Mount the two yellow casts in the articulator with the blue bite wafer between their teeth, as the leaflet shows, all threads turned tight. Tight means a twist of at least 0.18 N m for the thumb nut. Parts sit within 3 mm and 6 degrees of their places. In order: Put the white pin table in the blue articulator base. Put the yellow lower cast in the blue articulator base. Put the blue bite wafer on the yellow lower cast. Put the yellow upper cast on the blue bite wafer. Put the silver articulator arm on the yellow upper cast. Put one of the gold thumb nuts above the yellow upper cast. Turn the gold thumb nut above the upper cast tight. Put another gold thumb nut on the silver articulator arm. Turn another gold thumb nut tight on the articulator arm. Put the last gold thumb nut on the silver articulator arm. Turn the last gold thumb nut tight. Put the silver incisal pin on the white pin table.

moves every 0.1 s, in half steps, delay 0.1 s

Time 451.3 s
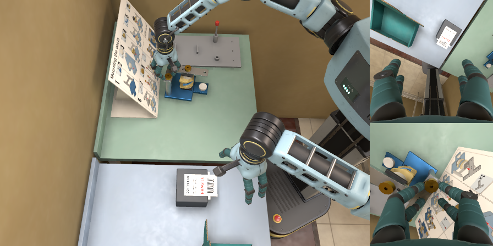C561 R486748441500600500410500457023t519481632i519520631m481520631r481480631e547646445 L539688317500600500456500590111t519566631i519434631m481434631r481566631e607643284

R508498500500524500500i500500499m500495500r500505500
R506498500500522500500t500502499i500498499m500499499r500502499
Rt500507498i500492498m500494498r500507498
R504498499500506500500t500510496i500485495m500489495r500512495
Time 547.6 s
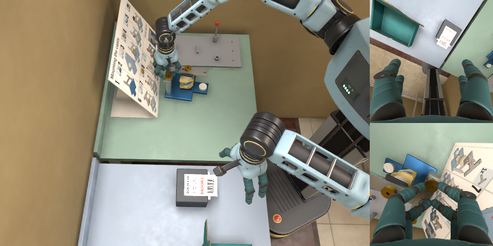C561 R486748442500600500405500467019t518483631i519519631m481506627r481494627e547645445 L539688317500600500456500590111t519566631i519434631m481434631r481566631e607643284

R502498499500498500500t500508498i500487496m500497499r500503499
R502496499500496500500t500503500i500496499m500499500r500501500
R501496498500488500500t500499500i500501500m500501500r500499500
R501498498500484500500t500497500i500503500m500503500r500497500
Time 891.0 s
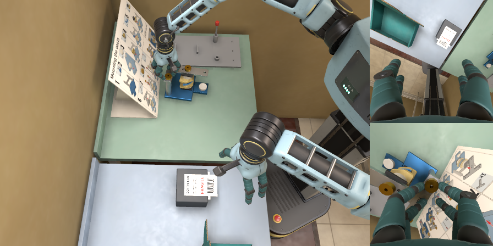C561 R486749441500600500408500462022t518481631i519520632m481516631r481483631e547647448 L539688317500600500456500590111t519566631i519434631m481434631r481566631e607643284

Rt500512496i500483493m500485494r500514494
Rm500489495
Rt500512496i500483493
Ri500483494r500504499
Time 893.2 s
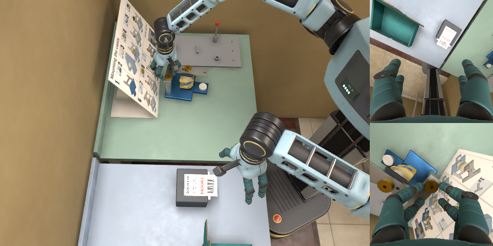C561 R486748441500600500412500452024t518480631i519521631m481520631r481480631e547647448 L539688317500600500456500590111t519566631i519434631m481434631r481566631e607643284

R506498500502522501500t500499500i500500499m500496500r500504500
R506498500500514500500t500499500
Rt500502499i500496499m500499500r500501500
Rt500508498i500490498m500494498r500506498
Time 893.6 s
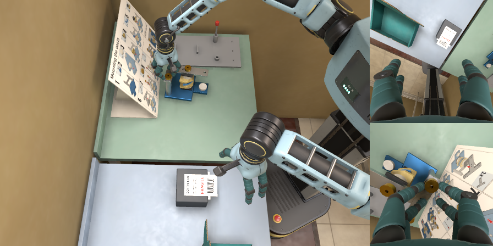C561 R486748441500600500407500463024t518480631i519521631m481517631r481483631e547647448 L539688317500600500456500590111t519566631i519434631m481434631r481566631e607643284

Rt500511496i500484495m500488495r500512495
Rt500512496i500482494m500486494r500514494
hold
Rm500495498r500505498
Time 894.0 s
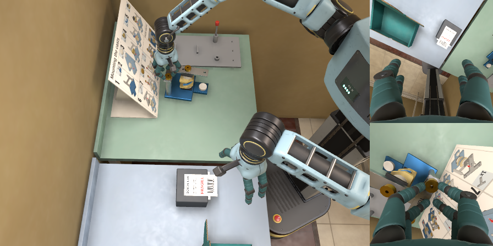C561 R486749441500600500407500463020t518483630i519519631m481508627r481492627e547647448 L539688317500600500456500590111t519566631i519434631m481434631r481566631e607643284

hold
Rt500508497i500487495m500497499r500503499
Rt500503500i500495499m500499500r500501500
R502498499500496500500t500499500i500501500m500501500r500499500
R501498498500488500500t500497500i500503500m500503500r500497500
R501498498500482500500t500495500i500505500m500505500r500495500
R501498498500480500500t500494500i500505500m500511502r500489502
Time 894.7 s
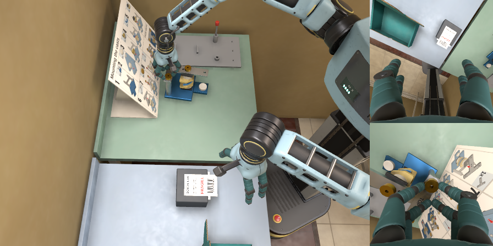C561 R486749441500600500409500459024t519480631i519521631m481508627r481492627e547647448 L539688317500600500456500590111t519566631i519434631m481434631r481566631e607643284

R501496498502482501500t500496500i500503500m500512503r500488503
R501496498502488501500t500499500i500501500m500511503r500489503
Ri500499500
Rm500505501r500495501
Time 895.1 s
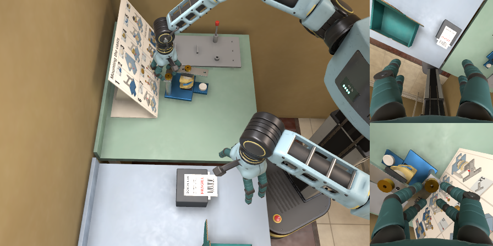C561 R485749441500600500413500451032t519476631i519525631m481520630r481480630e547647448 L538688317500600500456500590111t519566631i519434631m481434631r481566631e607643284

Rm500503501r500497501
R504498499
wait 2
R504498499500502500500t500504500i500495500m500496500r500504500
R504498499500506500500
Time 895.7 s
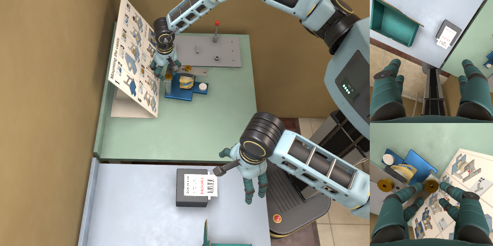C561 R485749441500600501413500451030t519477631i519524631m481524631r481476631e547647448 L539688317500600500456500590111t519566631i519434631m481434631r481566631e607643284

R506498500500516500500t500505500i500495500m500495500r500505500
R508498500499524502500t500505500i500499500m500496500r500504500
R508498500499522502500t500499500m500496500r500504500
R506498500500514500500t500499500m500496500r500504500
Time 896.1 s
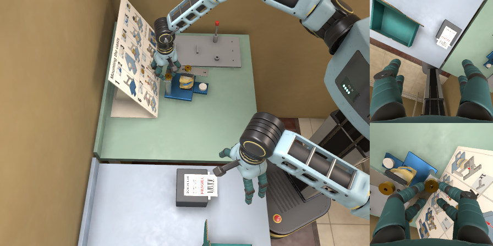C561 R486749441500600500408500461023t519481631i519521632m481518631r481482631e547646448 L539688317500600500456500590111t519566631i519434631m481434631r481566631e607643284

Rt500504499i500492498m500495499r500505499
Rt500509497i500486495m500490496r500510496
R504498499500502500500t500512496i500481493m500487494r500513494
hold
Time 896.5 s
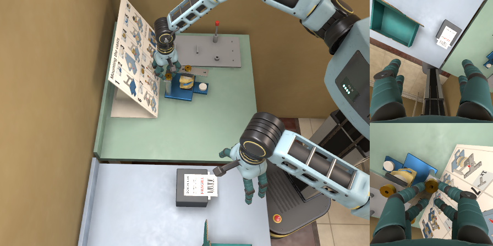C561 R486749441500600500407500463020t519482631i519519631m481509628r481491628e547647447 L538688317500600500456500590111t519566631i519434631m481434631r481566631e607643284

R504496499t500511497m500493497r500508497
Rr500504499
hold
Rt500508498i500486496m500497499r500503499
R502496499500498500500t500503499i500495499m500499500r500501499
R502496499500494500500t500499500i500501500m500501500r500499500
R502498499500488500500t500497500i500503500m500503500r500497500
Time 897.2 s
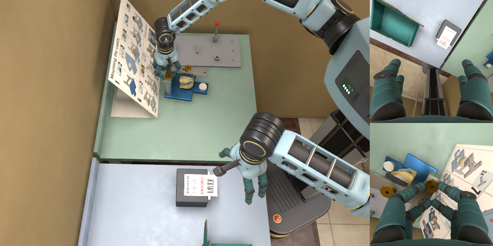C561 R486749441500600500407500463021t519482631i519519631m481507627r481493627e547647447 L539688317500600500456500590111t519566631i519434631m481434631r481566631e607643284

R501498498499482502500t500495499i500505499m500505500r500495500
R501498498499480502500t500494499i500506499m500511502r500489502
R501498498500482500500t500496500i500503500m500512503r500488503
Rt500499500i500501500m500511503r500489503
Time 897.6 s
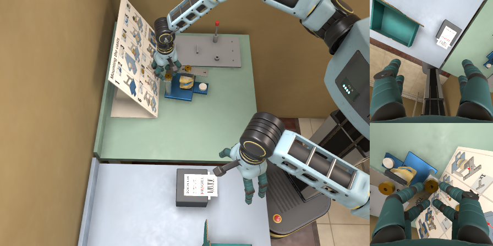C561 R486749441500600500410500455029t519477630i519523631m481512628r481489628e547647448 L538688317500600500456500590111t519566631i519434631m481434631r481566631e607643284

Ri500499500r500492502
Ri500499500m500505501
Rm500503501r500497501
hold
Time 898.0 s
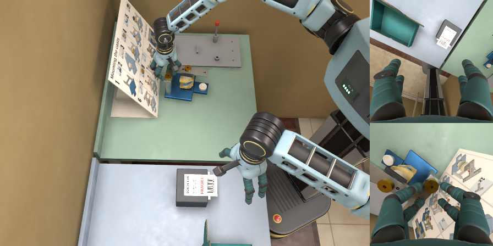C561 R485749441500600500413500451032t519476631i519524631m481522630r481478631e547647448 L539688317500600500456500590111t519566631i519434631m481434631r481566631e607643284

hold
R504496499499502502500t500509500i500490500m500496500r500505500
R504496499499506502500m500495500r500505500
R506496500500516500500t500504500i500495500r500505500
R508498500500524500500t500498500i500501500m500495500r500505500
R506498500500522500500m500495500r500505500
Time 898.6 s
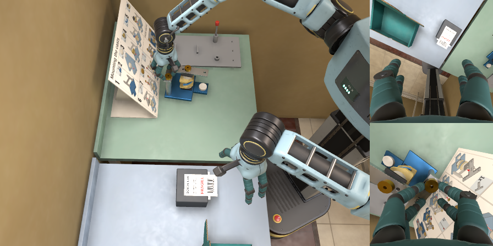C561 R486748441500600500411500455022t519481631i519520632m481520631r481481631e547647448 L539688317500600500456500590111t519566631i519434631m481434631r481566631e607643284

R506498500500514500500t500503499i500495498m500498499r500502499
Rt500508498i500488496m500493497r500507497
Rt500511497i500482494m500488495r500512495
Rt500511497i500481494m500487495r500513495
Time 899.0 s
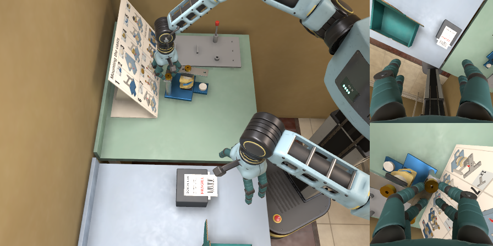C561 R486749441500600500407500464021t519481631i519519631m481515630r481485630e547646447 L538688317500600500456500590111t519566631i519434631m481434631r481566631e607643284

Rt500511496i500481493
hold
Ri500482493
hold
Rt500508498i500486496m500497499r500503499
R504496499500498500500t500503500i500495499m500499500r500501500
R502496499500496500500t500499500i500501500m500501500r500499500
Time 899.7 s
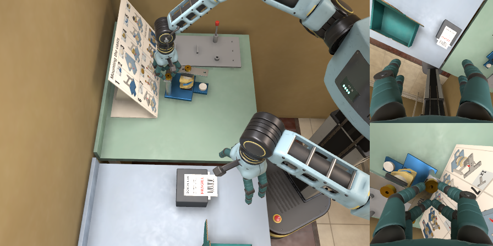C561 R486748441500600500407500464020t519482631i519519632m481507627r481494627e547646447 L538688317500600500456500590111t519566631i519434631m481434631r481566631e608643284

R502498499500488500500t500497500i500503500m500503500r500497500e499510504
R501498498500482500500t500495499i500505499m500505500r500495500
R501498498500480500500t500494500i500505499m500511502r500488502
R501498498500482500500t500497500m500512503r500487503
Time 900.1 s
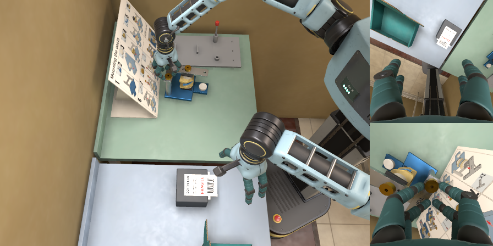C561 R486749441500600500410500457027t519478631i519522631m481510627r481490627e547647448 L539688317500600500456500590111t519566631i519434631m481434631r481566631e607643284

Ri500501500m500511503r500489503
Rr500493502
Rm500504501r500496501
Ri500499500m500503501
